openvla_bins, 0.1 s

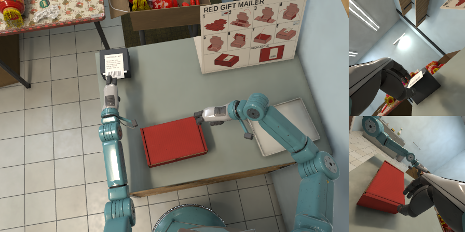R 118 25 1059, -17 28 94, -98 -16 -13, 31, tips 15 24 124, 21 70 125, 4 70 125. L -238 -122 1148, -9 -45 89, 9 89 45, 26, tips 15 -26 124, 21 -67 125, 4 -67 125. Base. Camera 1952, 0 -30 -95

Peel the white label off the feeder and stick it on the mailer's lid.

128 129 129 129 128 128 81 128 128 128 128 128 128 128 128 128 128 128 129 128 128 128 71 128 128 128 128 128 128 128 128 128 128 128 128
